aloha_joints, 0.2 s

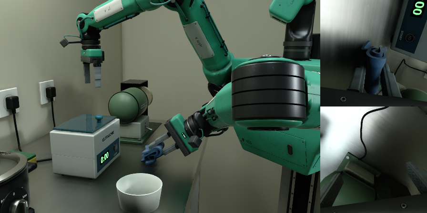R joints 140 -11 118 98 42 74 113, 491 -518 204, 0 0 -100, 0 -100 0, 110. L joints 101 1 -106 126 -149 70 10, 411 -185 36, 58 -58 -57, 41 -40 82, 24. Torso joints 544. Camera 820 517 351, -50 -84 -22, -86 51 1
[1.768, 0.021, -1.847, 2.205, -2.600, 1.223, 0.183, 0.22, 2.439, -0.191, 2.058, 1.703, 0.727, 1.296, 1.974, 1.00, 0.544]

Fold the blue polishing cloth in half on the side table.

[1.810, 0.020, -1.816, 2.177, -2.416, 1.179, 0.109, 0.40, 2.440, -0.191, 2.058, 1.704, 0.727, 1.295, 1.973, 1.00, 0.545]
